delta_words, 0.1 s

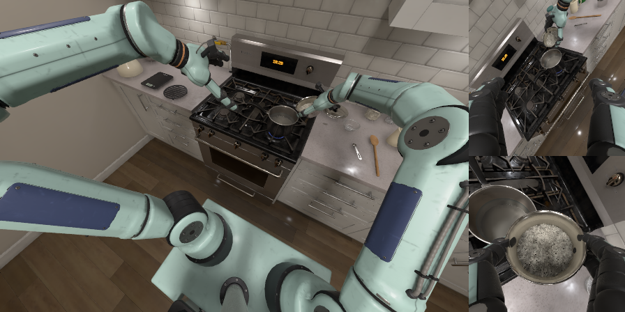R 398 518 680, -5 77 64, 82 -33 47, 113, tips 0 -70 177, 15 67 178, -15 64 178. L -24 292 518, 62 64 46, 23 42 -88, 152, tips 0 92 177, 15 -91 178, -15 -91 178. Camera 706, 0 82 58, 100 0 0

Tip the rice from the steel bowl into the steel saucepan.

R left 1 up 1 away 1 tipright 2 close 15t500521501i500479500m500480500 L left 5 up 3 away 1
